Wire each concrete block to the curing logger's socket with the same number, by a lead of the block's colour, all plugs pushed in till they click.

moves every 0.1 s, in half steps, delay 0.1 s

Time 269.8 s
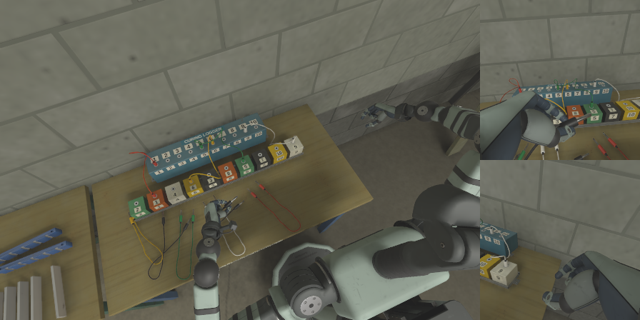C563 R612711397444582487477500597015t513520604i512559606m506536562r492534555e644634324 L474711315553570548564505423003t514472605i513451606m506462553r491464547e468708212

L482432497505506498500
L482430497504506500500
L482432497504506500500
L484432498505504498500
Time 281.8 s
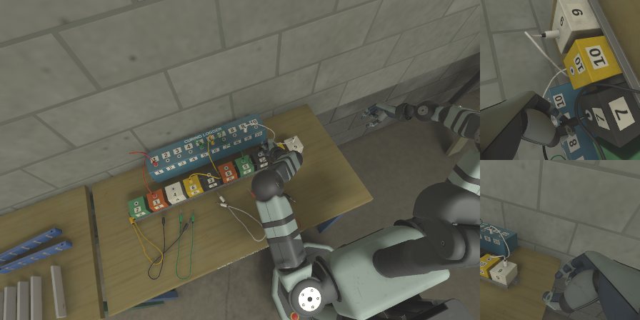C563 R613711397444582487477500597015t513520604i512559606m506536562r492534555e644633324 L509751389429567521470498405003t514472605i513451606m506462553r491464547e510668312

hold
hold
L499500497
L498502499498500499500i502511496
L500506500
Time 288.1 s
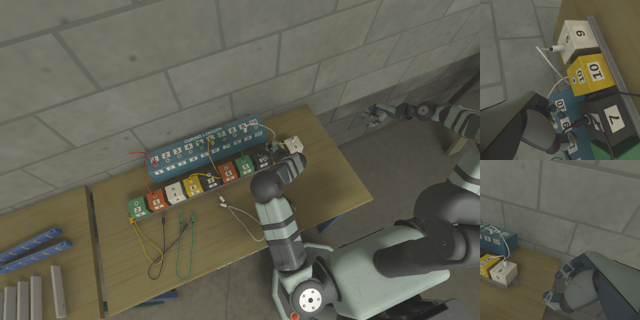C563 R613711397444582487477500597015t513520604i512559606m506536562r492534555e644633324 L515748383437575520466496406016t512481604i513441605m506463562r492466555e505662308

L517498464478512469500
L517500464478512469500
L517504464478512469500
L514506465478512469500
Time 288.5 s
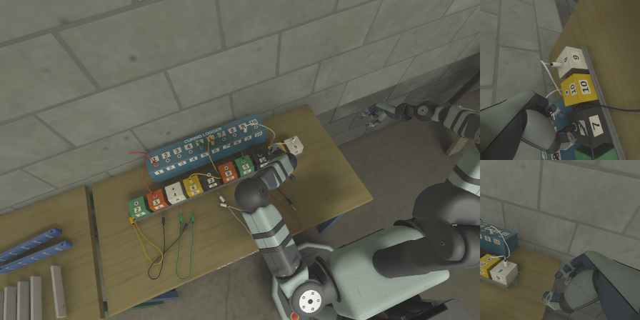C563 R612711397444582487477500597015t513520604i512559606m506536562r492534555e644633324 L520748375457589511457490410016t512480604i513441605m506463562r492466555e495660301

L512508466478512469500e454522479
L510510465478512469500
L510514465478512469500
L511514468478512469500
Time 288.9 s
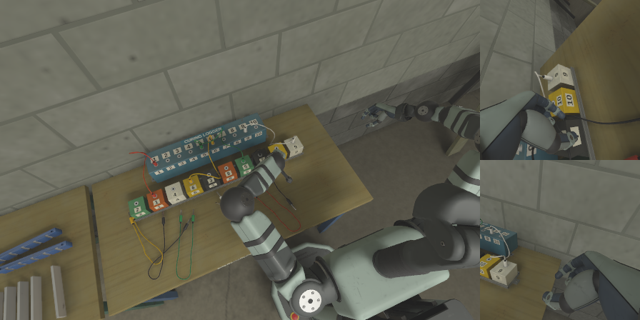C563 R612711397444582487477500597015t513520604i512559606m506536562r492534555e644634324 L524751367481598497445487417016t512480604i513441605m506463562r492466555e487664297

L512516466478512469500
L509518467478512469500
L508522469478512469500
L508524469478512469500
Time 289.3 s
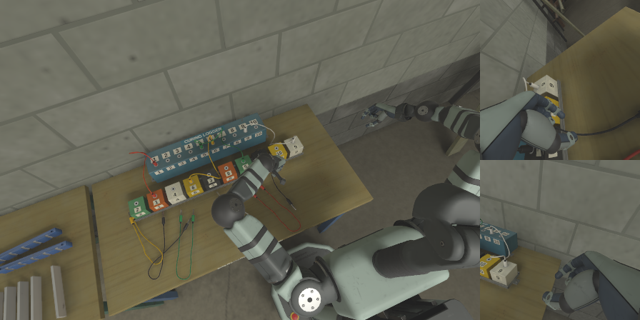C563 R612711397444582487477500597015t513520604i512559606m506536562r492534555e644634324 L527755360502598481435487425016t512480604i513441605m506463562r492466555e481671295

L510524471478512469500
L509526473478512469500
L509528473478512469500
L506532474480512470500
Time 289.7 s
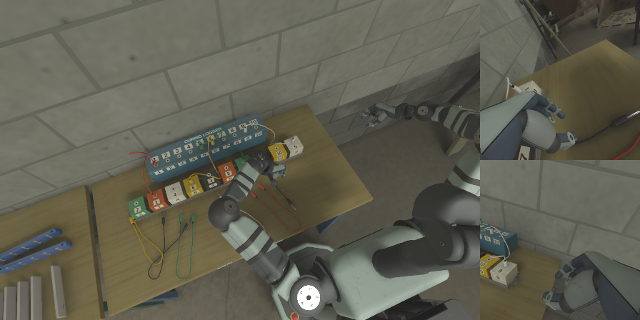C563 R612711397444582487477500597015t513520604i512559606m506536562r492534555e644634324 L529760354519592467428490432016t512480604i513441605m506463562r492466555e479680297

L505534478478512469500
L504532484477512471500
L505528489480512475500
L503522493485508479500
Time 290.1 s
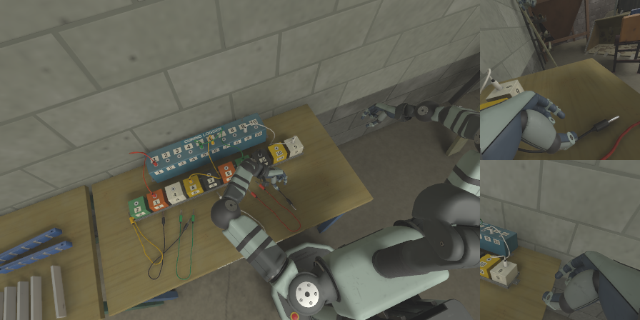C563 R612711397444582487477500597015t513520604i512559606m506536562r492534555e644634324 L531767350534580450421496439016t512480604i513441605m506463562r492466555e480691301

L502510496492504488500
hold
hold
hold
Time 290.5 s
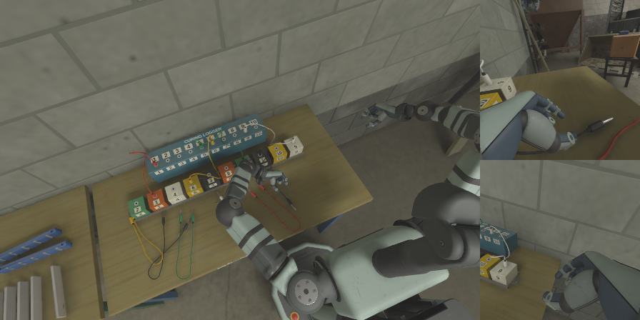C563 R612711397444582487477500597015t513520604i512559606m506536562r492534555e644634324 L531769349539574445419499442016t512480604i513441605m506463562r492466555e481695302

L511504479
L523512460500502500500
L528518453
L524524456
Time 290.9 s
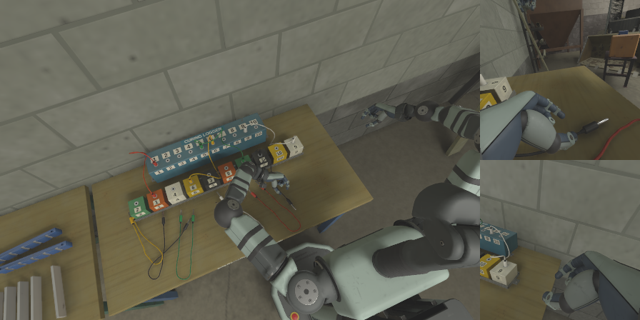C563 R612711397444582487477500597015t513520604i512559606m506536562r492534555e644634324 L535771343538574445418499443016t512480604i513441605m506463562r492466555e479694300

L519530464500502500500
L514532476
L511528485500502500500
L506522490
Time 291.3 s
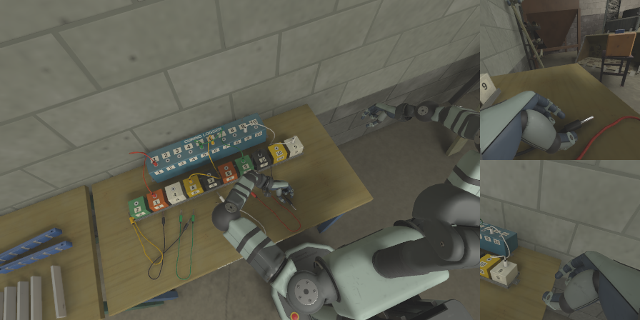C563 R612711397444582487477500597015t513520604i512559606m506536562r492534555e644634324 L538777338537574444418499443016t512480604i513441605m506463562r492466555e479697299

L502512494
hold
Lt499496500i500503500
Lt500490498i501509498m500500498r500500498
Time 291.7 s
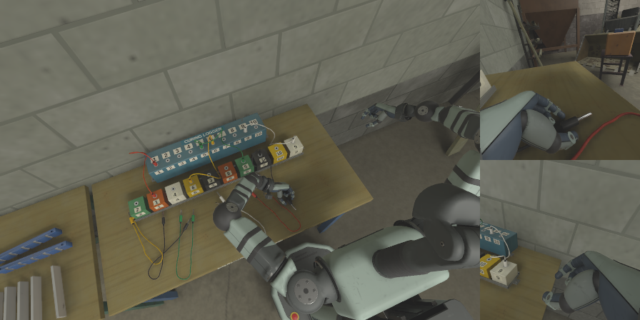C563 R612711397444582487477500597015t513520604i512559606m506536562r492534555e644634324 L538778338537574445417499444016t514480604i513441605m506463562r492466555e479698299

Lt500485496i502514496m500500497
Lt500486496i502514496r500500497
L499504497t499490497m500500497
L499502497m500500497r500500498
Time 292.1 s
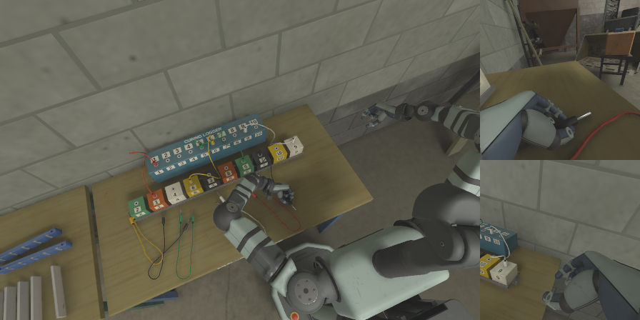C563 R612711397444582487477500597015t513520604i512559606m506536562r492534555e644634324 L538779337537574444417499444003t515472603i514450603m506463560r492466553e479698299

L499500497r500500498
Lt498491498i500508498m500500497r500500498
Lt499491498r500500498
Li501509498m500500497r500500498
Lt499489497i501510497r500499498
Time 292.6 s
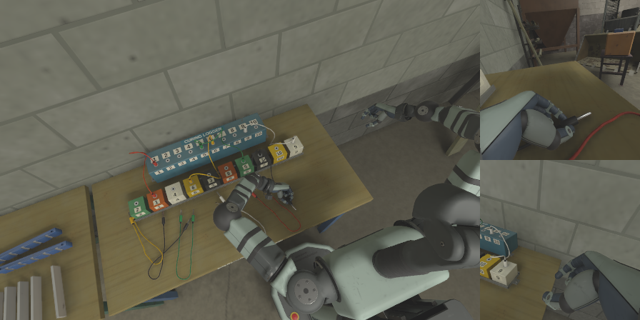C563 R612711397444582487477500597015t513520604i512559606m506536562r492534555e644634324 L539779337537574444417499444002t515471603i514450604m506463555r492466550e479698299

hold
Lm500499498r500499498
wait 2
L499490497
L499478497
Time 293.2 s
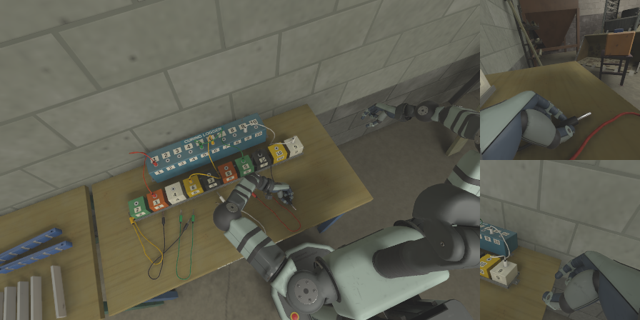C563 R612711397444582487477500597015t513520604i512559606m506536562r492534555e644634324 L538778337537574444417499444003t514471604i513450604m506462553r492465547e479698299

L501460498t500491497i501509497r500499500e493482491
L501446498502500501500t500495499i501505499e490474487
L500432496505500504500t500497499i500504499m500500501e488462482
L499418497508498507500
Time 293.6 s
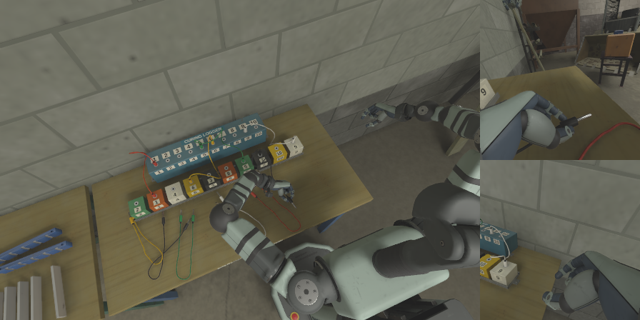C563 R612711397444582487477500597015t513520604i512559606m506536562r492534555e644634324 L538768337536576445417499444003t513472604i513449604m506462553r492464547e476692296

L497404501513496512500t501495499i501505499r500500501
L495396502515496517500t501493498i501506498
L491390507516494519500t501492498i501508498
L485390509517494518500t501491497i501509497r500500499
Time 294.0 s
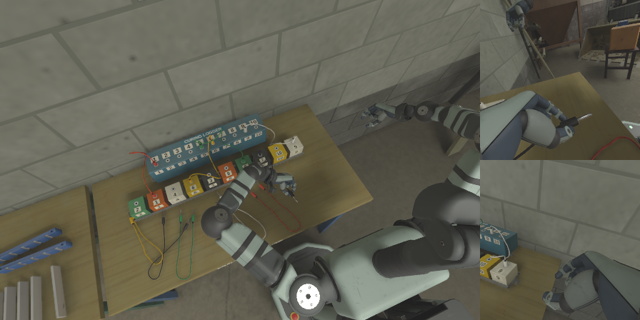C563 R612711397444582487477500597015t513520604i512559606m506536562r492534555e644633324 L537747339529584455420496440003t514471604i513449605m506462553r492464548e473676289

L481394514515494517500t501489496i502510496m500500499
L477394519517494518500t501488496i502512496
L473398524516494519500t501491497i502509497
L470402527516496519500t501495499i501505499e523446481
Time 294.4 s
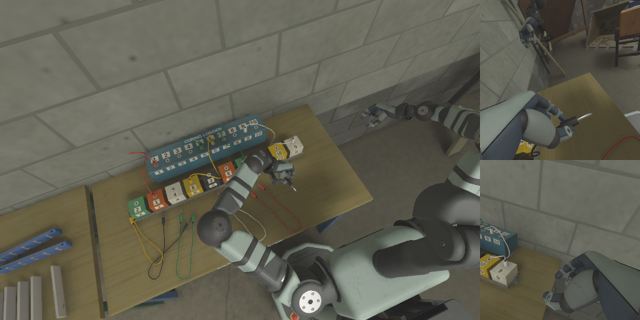C563 R612711397444582487477500597015t513520604i512559606m506536562r492534555e644633324 L532725344519592467423493436002t514471604i513450605m506462552r492464547e476661282

L468402530517496518500t500497499i500504499m500500501
L466404529517494518500r500500501
L466402531517494518500t500495499i500506498
L466402529516494519500m500500501
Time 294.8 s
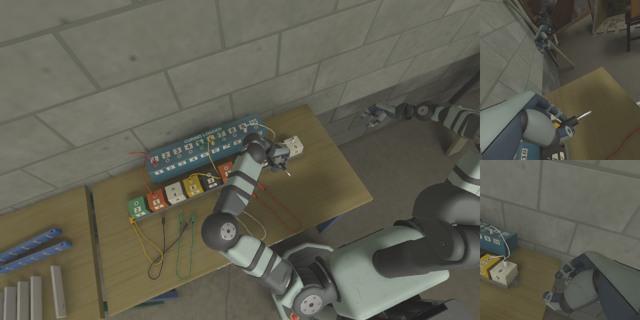C563 R612711397444582487477500597015t513520604i512559606m506536562r492534555e644634324 L524705351508597478427491432003t514472604i513449605m506462553r492464547e482650278

L466402529516494519500
L466404531517494518500
L463406532517494518500
L460408535518494520500
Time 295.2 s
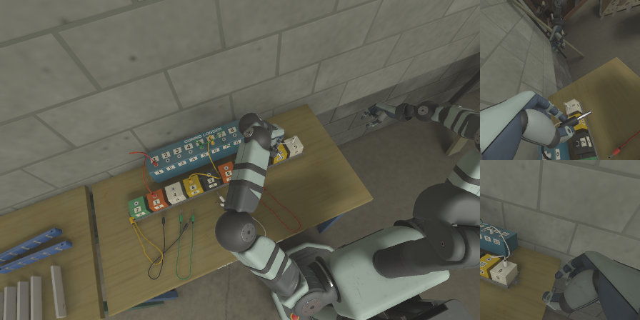C563 R612711397444582487477500597015t513520604i512559606m506536562r492534555e644634324 L516685359496599490431490428003t514472604i513450605m506462554r492464548e493640277

L455414540518494520500
L451422547517494518500
L441438554517494518500t501494498
L432454561517494518500
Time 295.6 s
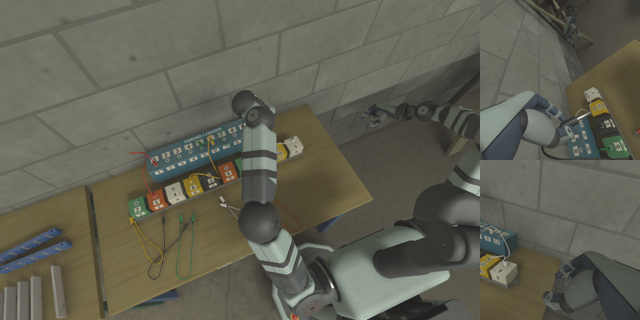C563 R613711397444582487477500597015t513520604i512559606m506536562r492534555e644634324 L505668370482598502436490424003t514472604i513450605m506462554r492464548e506636283

L425476567518494520500t501492498i501507498
L424498569518494520500t501491497i502509497m500500499
L426522565518494518500t501490497i502510497r500500499e499554560
L433546559518494518500t501488496i502512496e486548544
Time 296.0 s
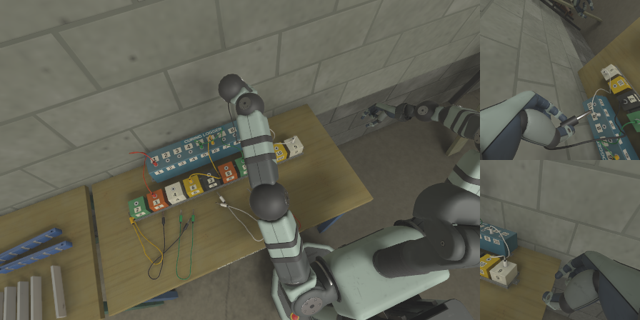C563 R612711397444582487477500597015t513520604i512559606m506536562r492534555e644634324 L489667385469594512440490420002t514471604i514450605m506462553r492464548e509645296

L441566549518494518500t501487496i502513495
L449580540518494518500
L459590531517494518500i502513495
L465596527518494518500
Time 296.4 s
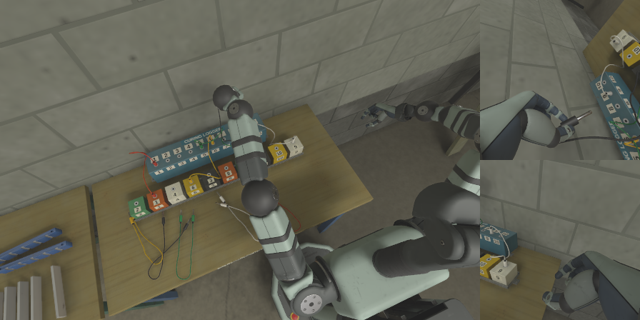C563 R612711397444582487477500597015t513520604i512559606m506536562r492534555e644633324 L478684395456587521445492417002t514471604i514450605m506462553r492464547e502649297

L470598525518494518500
L472600525518494518500t501488496i501512496
L473602524518492518500t501493498i501507498
L475602520517492518500t500495499i500505499
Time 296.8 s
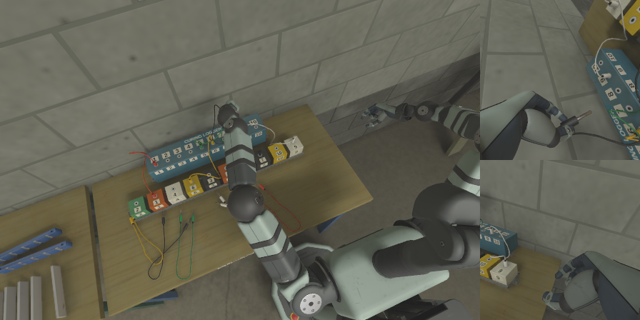C563 R612711397444582487477500597015t513520604i512559606m506536562r492534555e644633324 L472705401443577530450496414002t514471604i513450605m506462553r492464547e494655296

L478604517517494518500m499500501r500500501
L481602514517496518500
L485596509514496514500i501506498e484556524
L490584504509496510500
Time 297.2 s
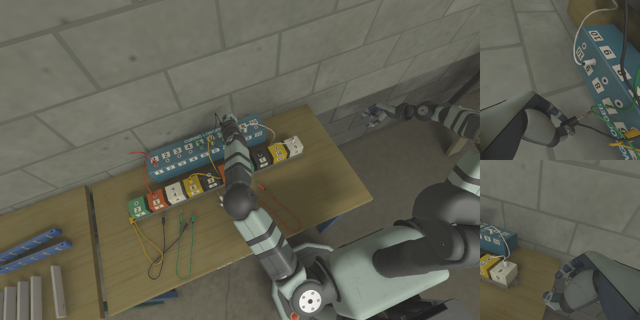C563 R612711397444582487477500597015t513520604i512559606m506536562r492534555e644633324 L467726404434566535453499412003t514471605i513449605m505462554r492464548e490665300

L496564500
L501546498
L501522498
L499506497
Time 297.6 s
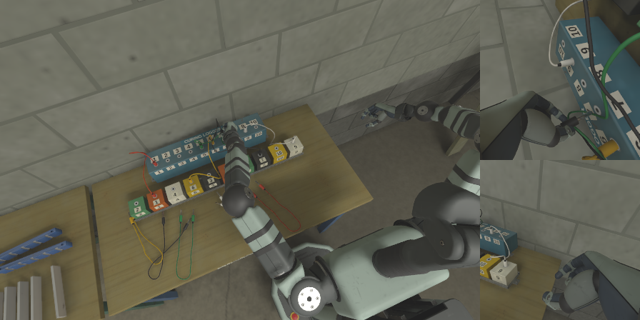C563 R612711397444582487477500597015t513520604i512559606m506536562r492534555e644633324 L467737405432564535454500411003t514472605i513450605m505462554r492464548e490670303

hold
hold
L502502496500500504500
L503506497498500510500
L505510498
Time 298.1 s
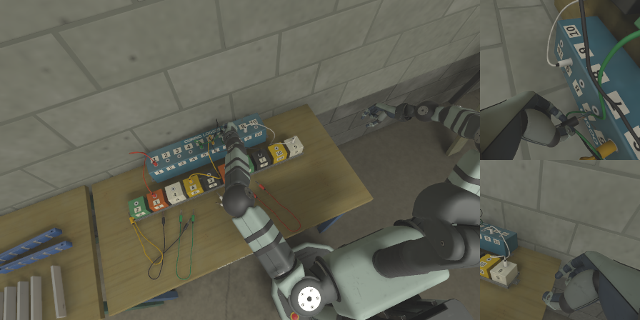C563 R612711397444582487477500597015t513520604i512559606m506536562r492534555e644633324 L467738405431563535454499411003t514472605i513450605m505462554r492464548e490671304

L503512499
L499512497
L497508497
hold
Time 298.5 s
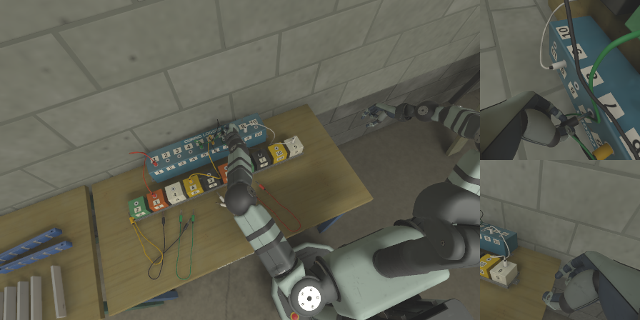C563 R612711397444582487477500597015t513520604i512559606m506536562r492534555e644633324 L467740405429561535454497411003t514472605i513450605m505462554r492464548e491672305

hold
hold
hold
hold
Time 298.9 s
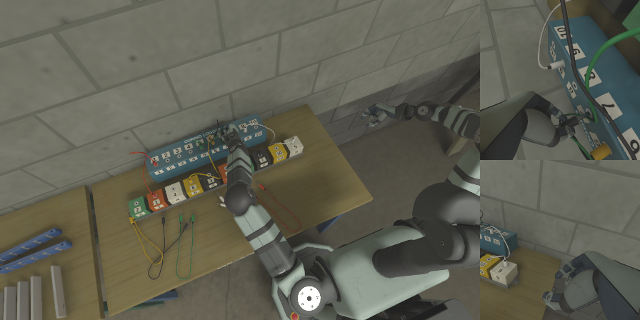C563 R612711397444582487477500597015t513520604i512559606m506536562r492534555e644633324 L467741405429561535454497411003t514472605i513450605m505462554r492464548e491672305

L501500498499500502500t501492497i501507497
L503504499497500503500
L503510499t501491497i501509497m500500499
L501514498r500500499
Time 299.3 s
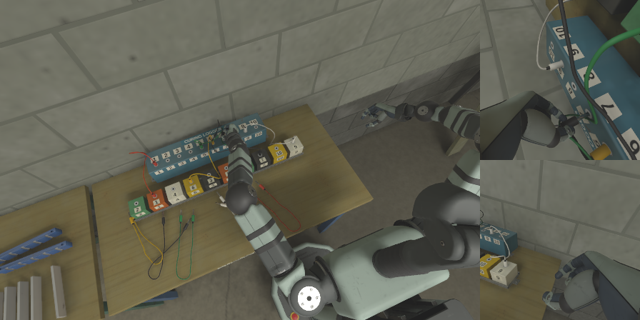C563 R612711397444582487477500597015t513520604i512559606m506536562r492534555e644633324 L467742405428561534454495411003t514471604i513450604m505462554r492464548e492673306

L500516496i501509498
L500516496
L498520495t503490497i502511497
L498520495t503488496i502513495
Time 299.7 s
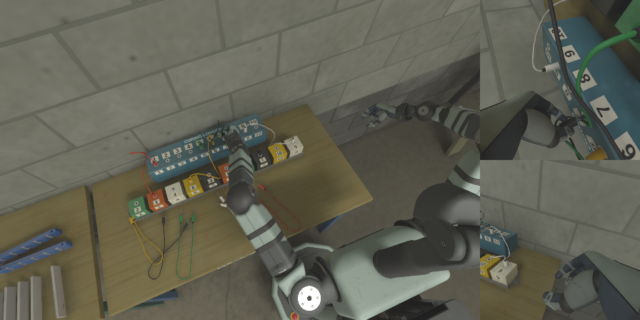C563 R613711397444582487477500597015t513520604i512559606m506536562r492534555e644633324 L467745405428561534454495411002t513471604i513450605m505462553r492464547e492674306

L499514497t503486495i502515494
Lt504484494i503516493
Lt504482493i503517493
Lt504481492i503518492
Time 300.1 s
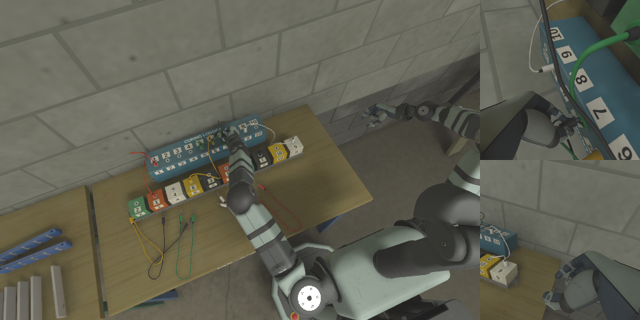C563 R613711397444582487477500597015t513520604i512559606m506536562r492534555e644633324 L467745405428560534454496411002t513471604i513451605m505462553r492464547e492675306

L498508495t503485495i502514495
L498504495t501495499i500505499
L498498495t500501500i496499500
L497496497t501501500i499499500
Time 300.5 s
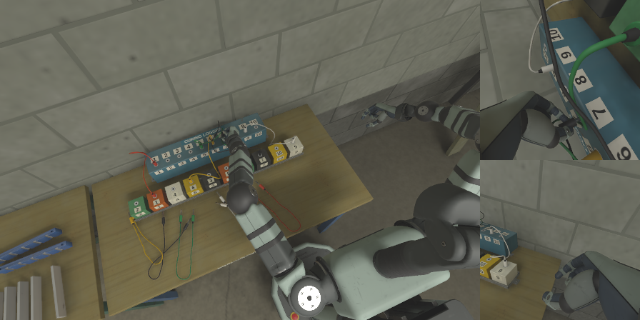C563 R612711397444582487477500597015t513520604i512559606m506536562r492534555e644633324 L467745405428561534454495412003t512471604i513450605m505462553r492464547e492675306

L496492498t501501500
L496476500504500495500t501501500i500499500
L492462503506500490500t500498499i500503499m500501510r500502509
L495470502504500491500t500492498i501508498m500501508r500502507
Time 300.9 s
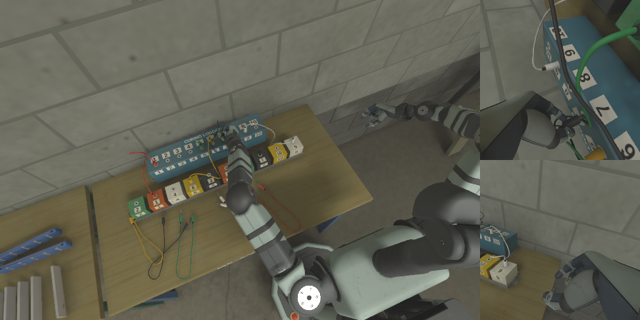C563 R612711397444582487477500597015t513520604i512559606m506536562r492534555e644633324 L466740406431563535454499411003t513472604i513449605m505464557r492466551e491673305

L497490501t500489497i501510497m500500503r500501503
Lt501490497i501509497m500500497r500500498
Lt501494498i501505498m500500497
Lm500500497r500500498
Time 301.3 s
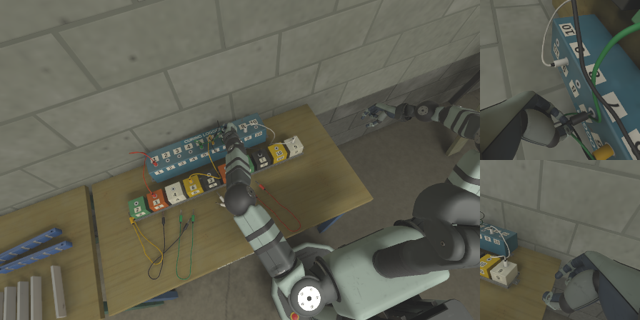C563 R612711397444582487477500597015t513520604i512559606m506536562r492534555e644633324 L466740406432564535454499411000t513468603i514454604m505463557r492466551e491673305

Lr500500498
Lt501493498i501505498m500500498
L502502496t501491497i501508497m500500498r500499498
L502512496t501489496i501510496
L502522496t502487495i502512495m500499498
L502532494t502485494i502513494r500499499
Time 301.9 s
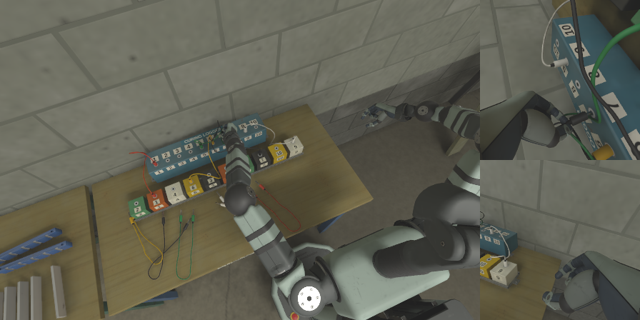C563 R612711397444582487477500597015t513520604i512559606m506536562r492534555e644633324 L466740406431563536454500411000t512468603i514454604m505463554r492465548e491673305

L501542492t503484494i503515493e491530505
L501552492t504484494r500499499e493532506
L501558492i503516493
L500554494
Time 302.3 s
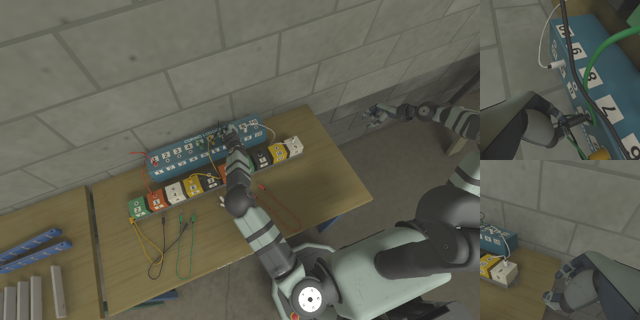C563 R613711397444582487477500597015t513520604i512559606m506536562r492534555e644634325 L467744405431563537454501411000t508467603i514454604m505462553r492464547e490677305

L504552491
L502554490
L495502502498500499500
L495502502498500499500
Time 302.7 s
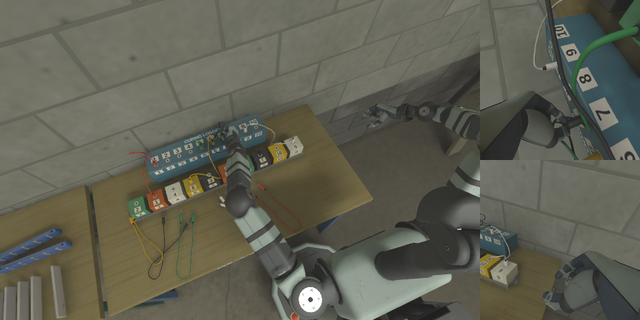C563 R613710397444582487477500597015t513520604i512559606m506536562r492534555e644634325 L467744406431561538454503411000t507468603i514455604m505462553r492464547e490677306

Lt506482493i502515493
hold
hold
hold
